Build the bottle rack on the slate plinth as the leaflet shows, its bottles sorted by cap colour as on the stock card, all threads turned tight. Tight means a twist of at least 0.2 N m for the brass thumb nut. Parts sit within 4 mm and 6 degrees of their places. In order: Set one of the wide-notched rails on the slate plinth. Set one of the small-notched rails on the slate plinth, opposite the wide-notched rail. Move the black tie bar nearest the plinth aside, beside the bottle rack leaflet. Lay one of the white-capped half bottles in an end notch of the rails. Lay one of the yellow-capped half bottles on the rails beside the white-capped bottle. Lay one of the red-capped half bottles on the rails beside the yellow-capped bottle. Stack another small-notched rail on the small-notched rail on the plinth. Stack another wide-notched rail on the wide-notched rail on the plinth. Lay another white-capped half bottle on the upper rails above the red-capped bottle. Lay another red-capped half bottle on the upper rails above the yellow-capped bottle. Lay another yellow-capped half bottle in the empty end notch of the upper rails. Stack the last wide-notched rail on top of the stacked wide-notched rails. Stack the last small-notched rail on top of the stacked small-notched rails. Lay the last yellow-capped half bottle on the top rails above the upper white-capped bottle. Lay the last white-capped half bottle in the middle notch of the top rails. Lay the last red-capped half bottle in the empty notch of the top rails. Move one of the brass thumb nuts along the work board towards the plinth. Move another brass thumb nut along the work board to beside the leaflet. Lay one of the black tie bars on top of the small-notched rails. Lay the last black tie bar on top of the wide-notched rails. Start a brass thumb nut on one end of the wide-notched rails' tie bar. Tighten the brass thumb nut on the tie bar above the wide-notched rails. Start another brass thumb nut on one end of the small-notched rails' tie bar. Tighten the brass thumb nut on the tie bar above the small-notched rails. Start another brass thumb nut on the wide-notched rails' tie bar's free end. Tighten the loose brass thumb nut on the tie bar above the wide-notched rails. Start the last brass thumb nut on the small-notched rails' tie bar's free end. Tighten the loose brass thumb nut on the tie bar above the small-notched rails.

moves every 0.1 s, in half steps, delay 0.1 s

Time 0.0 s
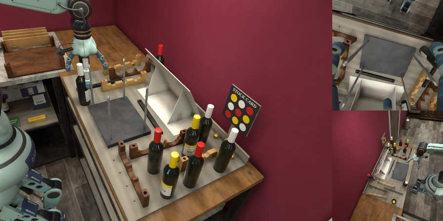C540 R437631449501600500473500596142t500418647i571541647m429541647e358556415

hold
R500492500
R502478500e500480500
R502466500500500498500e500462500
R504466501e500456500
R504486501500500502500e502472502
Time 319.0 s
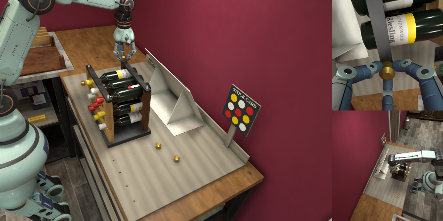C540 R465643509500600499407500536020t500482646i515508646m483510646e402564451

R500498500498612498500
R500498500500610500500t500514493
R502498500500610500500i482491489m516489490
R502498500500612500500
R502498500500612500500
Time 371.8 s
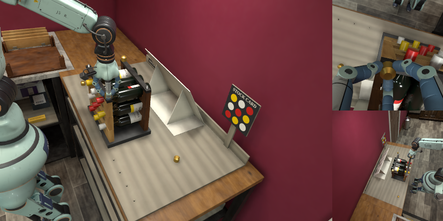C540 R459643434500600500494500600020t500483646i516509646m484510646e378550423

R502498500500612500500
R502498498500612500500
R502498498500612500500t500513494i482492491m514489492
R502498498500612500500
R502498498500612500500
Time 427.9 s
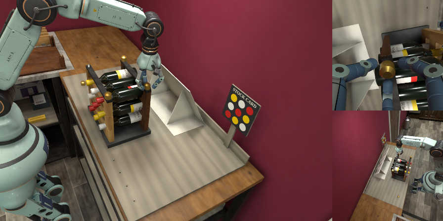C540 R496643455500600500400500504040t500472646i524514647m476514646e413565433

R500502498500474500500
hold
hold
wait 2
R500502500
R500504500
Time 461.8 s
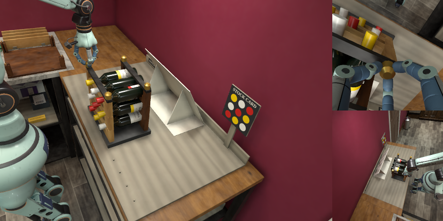C540 R428643488502600500473501596019t500482644i515509644m485510644e374550426

R502498498500612500500
R500498498500612500500
R500500498500610498500
R500500498500612498500i467480472m532479472
R500498498500612500500
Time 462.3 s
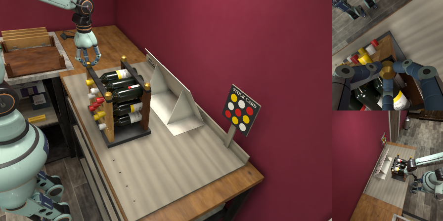C540 R428643488502600500569499573019t500482644i515509644m485509644e374550426

R500498498500614500500
R501500496500612500500
R500500498500610500500
R500498498500610500500
R500498498500614498500
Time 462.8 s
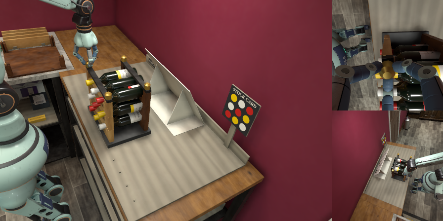C540 R428643488501600499594499467019t500482644i515508644m485509644e374550426

R500500498500612498500
R500500498502610500500
R500500498502612500500
R500500498500612500500
R500500500500610500500
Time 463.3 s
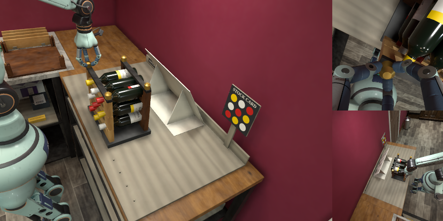C540 R428643488501600500529500404019t500482644i515508644m485509644e374550426

R500500500500612500500
R500500500502604500500
R500500500500566500500
R500498500500524500500
hold
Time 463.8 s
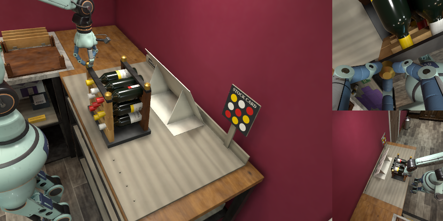C540 R428643488501600499451500413019t500482644i515509644m485509644e374550426

hold
Rt500515493i482489489m518488489
R500500500500498500500t500501500i499500500m501500500
R500500500500494500500t500498500i502501500m498501500
R500500500500486500500t500496500i503502500m497502500
R500500500500450500500
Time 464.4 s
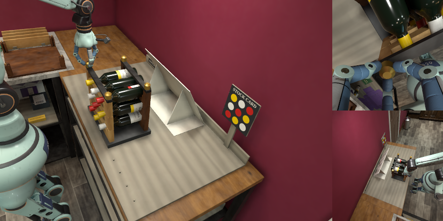C540 R428643488501600500455500411025t500479645i517510645m482510645e374550426

R500500500500412500500i502501500
R500500500500394500500t500498500i503502500m497502500
R500500500500392500500t500497501i504502501m496502501
R500500500498390500500t500497501i504502501m496502501
R500500500498390500500t500497501i503502501
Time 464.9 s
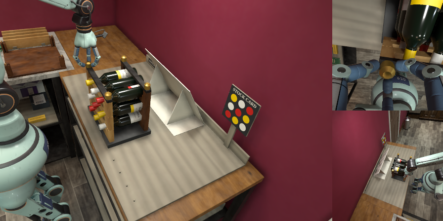C540 R428643488502600500545499411035t500475646i522513645m478513646e374550426

R500500500500392502500i502501501m498501501
R500500498500390502500i502501501
R500500500498392500500
R500500500498392500500t500499500
R500500500500390500500
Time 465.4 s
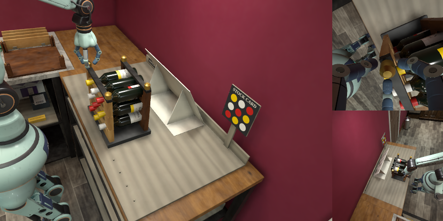C540 R428643488502600499598498481039t500473646i524514646m476514647e374550426

R500500500500388500500
R500500500498390500500
R500500500498392502500
R500500500498392502500
R500500500500390500500
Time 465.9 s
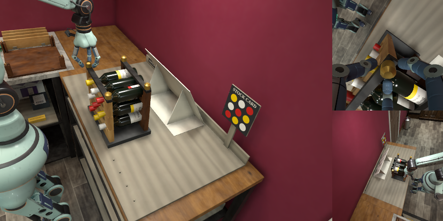C540 R428643488501600500559499580040t500472646i524514646m476514647e374550426

R500500500500390500500
R500500500498390500500
R500500500498390500500
R500500500500390500500
R500500500500390502500
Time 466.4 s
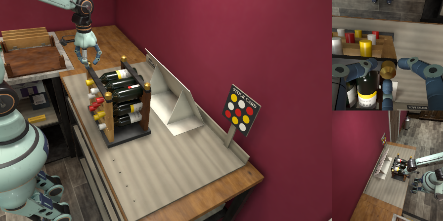C540 R428643488502600500462500592040t500472646i524514646m476514647e373550426

R500500500498392500500
R500500500498390500500
R500500500498390500500
R500500500500390500500
R500500500500388500500
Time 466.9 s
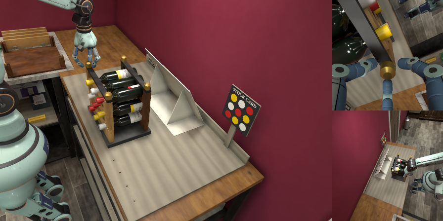C540 R428643488501600500404501527040t500472646i524514646m476514647e374550426

R500500500498390500500
R500500500498396500500
R500502500500420500500
R500504500500450500500
R500502500500476500500
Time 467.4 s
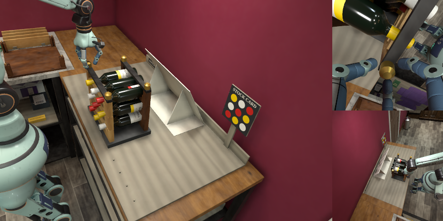C540 R428643488501600500418501443040t500472646i524514646m476514647e374550426

hold
hold
R498498500t500505500i495497500m505497500
R498498500500502500500t500504500i496498499m504498499
R500498500500504500500t500513495i483490492m517490492
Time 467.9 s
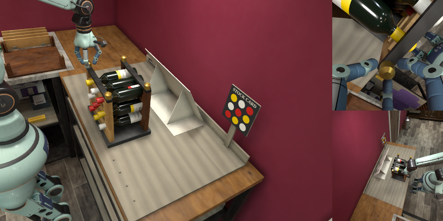C540 R428643488501600500422501438033t500476646i521512646m479512647e373550426

R500500500500506500500t500504500i496498500m504498500
R500500500500508500500t500497501i500500502m498501502
R500500500500518500500t500508497i491495496m510494495
R500500500500554500500t500521489i475486483m526485482
R500500500500592500500t500525487i472484479m529483479
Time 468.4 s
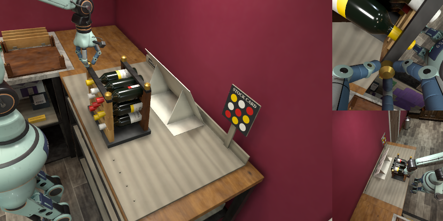C540 R428643488501600500410501456021t500480645i515508645m485510645e374550426

R500500500502608500500t500522488i473486481m526484481
R500498500502612500500t500524487i470484478m529481478
R500498498500612500500t500526484i467483474m532479474
R500498498500612500500t500528483i466482472m533478471
R500498500502612500500
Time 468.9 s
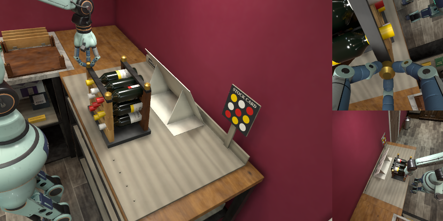C540 R428643488501600500415501553019t500482644i515508644m485510645e374550426

R500498498502612500500t500527483
R500498498500614500500
R500498498500612500500
R500498498502612500500
R500498498502610500500
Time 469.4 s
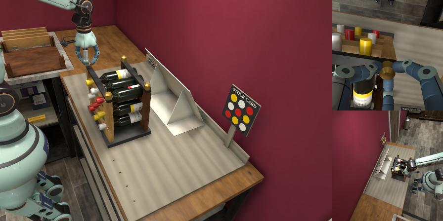C540 R428643488502600500503500600019t500482644i515509644m485510645e374550426

R500498498500612500500
R500498498500612500500
R500498498502614500500
R500498498502612498500
R500498498500610498500i465483472m533477471
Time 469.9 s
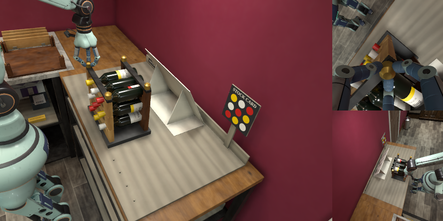C540 R428643488502600500593498538019t500482644i515508644m485510645e374550426

R500498498500612500500
R499498496502610500500
R499498496502610498500
R498498498500612500500
R498498498500612500500
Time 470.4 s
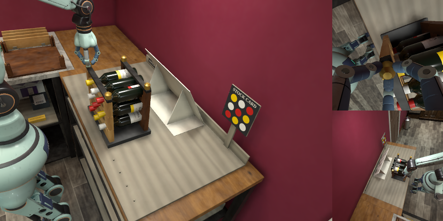C540 R428643488501600500586499449019t500482644i515509644m485510645e374550426

R498498498500614500500
R498498498500612498500
R498500498500610498500
R498498498502612500500
R498498498502610500500
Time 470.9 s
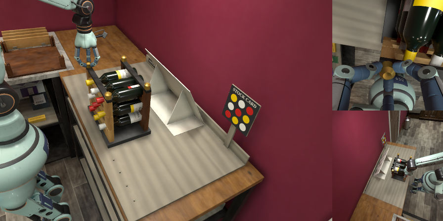C540 R428643488501600500498500400019t500482644i514509644m485510645e374550426

R498500498500604500500
R498498500500566500500
R498498500
hold
Rt500522488i470487479m528479478
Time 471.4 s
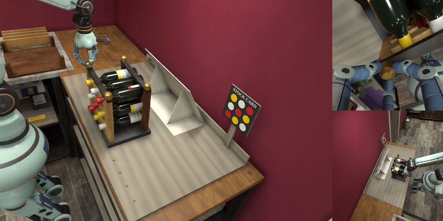C540 R428643488501600500451501413019t500482644i514509644m485510645e374550426

Rt500515493i479491488m520485487
Rt500505498i492497497m508494497
R498500500498498500500t500499500i501500500m500501500
R498500500498494500500t500497500i502501500m498502500
R498500500500484500500t500497499i503502499m497502499
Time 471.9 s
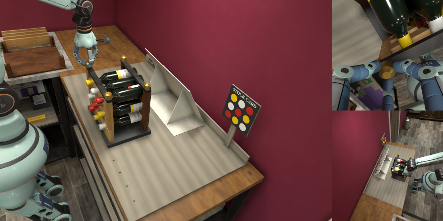C540 R428643488501600499453500412024t500479645i517510645m483511646e374550426

R500500500500450500500
R500500500500412500500
R500500500500394500500t500499501i503502501m497501501
R500500500500390500500t500497501i504502501m496502501
R500500500498392500500t500496502i504502502
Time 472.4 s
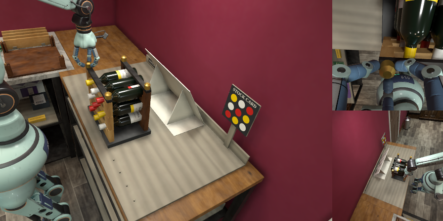C540 R428643488501600500526500403032t500476645i520512645m479513645e374550426

R500500500498392500500i504502501m497501501
R500500500500390500500t500498501
R500500500500388502500
R500500500498392502500t500499500
R502500500498392500500
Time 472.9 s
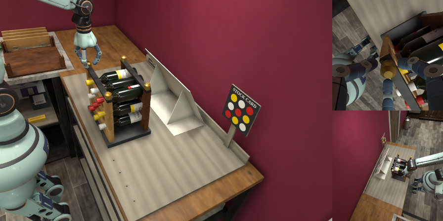C540 R428643488501600499596499472039t500473646i524514646m477514646e374550426

R500500500500390500500m499500500
R500500500500390500500
R500500500500392500500
R500500500498390500500
R500500500498392500500
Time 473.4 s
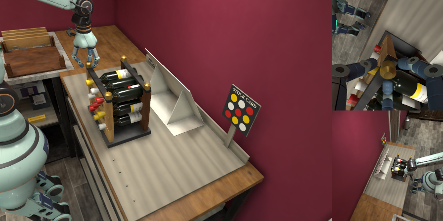C540 R428643488502600500574499567040t500472646i524514646m476514646e373550426

R500500500498390502500
R500500500498392502500
R500500500500390500500
R500500500500390500500
R500500500500390500500
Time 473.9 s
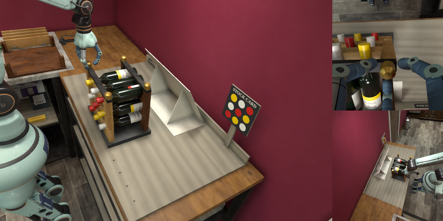C540 R428643488502600500481500598040t500472646i524514646m476514646e373550426

R500500500498392500500
R500500500498392500500
R500500500498392500500
R500500500500392500500
R500500500500390500500
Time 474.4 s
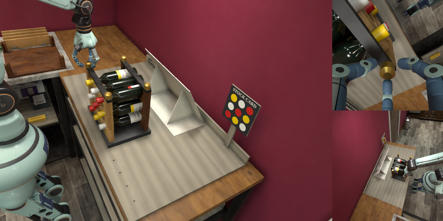C540 R428643488501600500407501536040t500472646i524514646m476514646e374550426

R500500500498390500500
R500500500498390500500
R500500500500394502500
R500502500500420500500
R500504500500452500500
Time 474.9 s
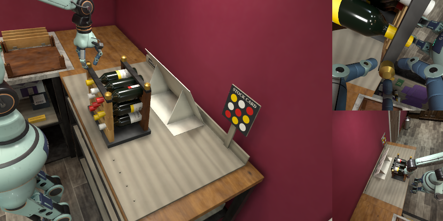C540 R428643488501600500415501447040t500472646i524514646m476514646e374550426

R500502500500476500500
hold
hold
hold
R500498500t500511500i491495500m509495500
R500496500500502500500t500507498i491495497m510495497
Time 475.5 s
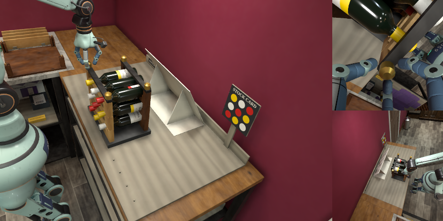C540 R428643488501600500422501438039t500473646i524514646m476514646e374550426

R500498500500504500500t500503500i498499500m503499500
R500500500500506500500i498499501m503498501
R500500500500508500500t500498501m498501501
R500500500500518500500
R500500500500550500500t500509497i490494495m512493495
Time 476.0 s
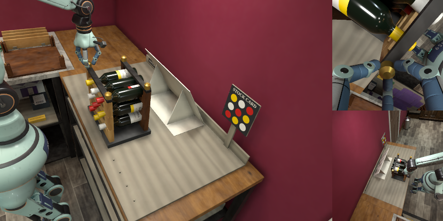C540 R428643488501600500418501443027t500477647i517510647m482511647e374550426

R500500500500582500500t500522489i476486483m527484483
R500500500500596500500t500531481i465480470m537478469
R502498500500602500500t500526485i468483475m533480474
R500498498500602500500t500527483i466482472m534480471
R500496498500602498500t500526484i466483472m534480472
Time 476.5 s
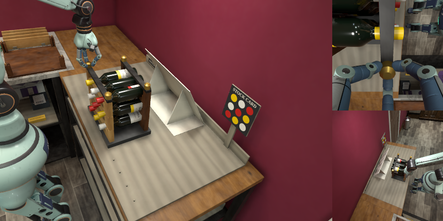C540 R428643488501600500402501518020t500482645i516508645m485510645e374550426

R500496498500602498500i466483473m533480472
R500496498502600500500t500525485
R500496498502600500500
R500496498500602500500
R500496498500602500500
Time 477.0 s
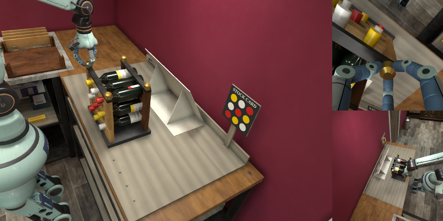C540 R428643488502600500457501590019t500482645i516508645m485510645e374550426

R500496498502602500500
R500496498502602500500
R500496498500600500500
R500496498500602500500
R500496498502598500500
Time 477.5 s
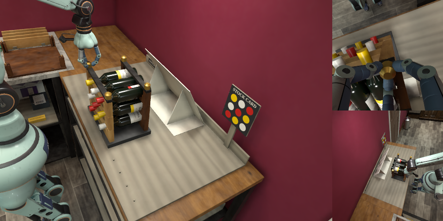C540 R428644488502600500548500588019t500482645i516508645m485510645e374550426

R500496498502580500500
R500496498500560500500i465484473m533480473
R500496500500552500500
R500496500500550500500
R500496498500550498500
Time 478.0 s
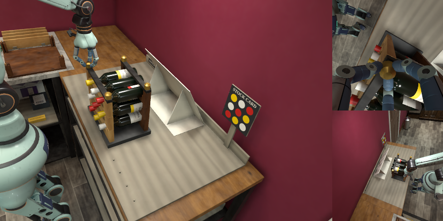C540 R428644488501600499591499541019t500482645i516508645m485510645e374550426

R500496498502550498500
R500496498502550500500
R500496500500548500500
R500496500500548500500
R500496500500550500500
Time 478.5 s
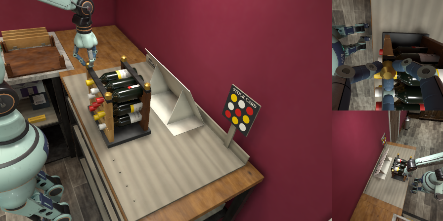C540 R428644488501600499600499492020t500482645i516508645m486510645e374550426

R500496500500552498500t501524486i465486474m532479473
R500496500500550498500
R500496498502550500500t501524486i463488473m530477473
R500496498502550500500
R500496500500552498500t501524486i462491473m528475474
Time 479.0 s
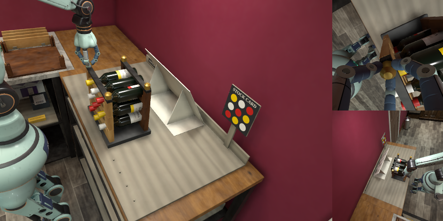C540 R428644488501600500585499448020t500482645i518505645m488513645e374550426

R500496500500550498500
R500496498500536500500t501523487i462492474m527473475
R502494498500524500500t501522487i462493475m526472475
R500494498500520500500t501523487i462494475m525472475
R500494498500518500500t501523487i461495474m524472475
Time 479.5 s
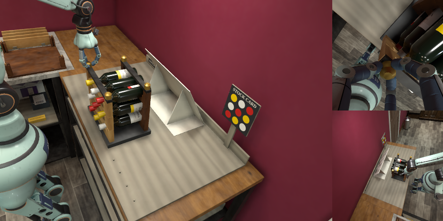C540 R428644488501600499567499425020t500482645i518505645m489514645e374550426

R500500498500496500500t501522487m524471475
Rt501523487i461495474
Rt501522487m524471475
Rt502522487i462496475m524471475
Rt502522487
Rt501515493i472496485m519480485
R498496498t500504499i493499498m504495498
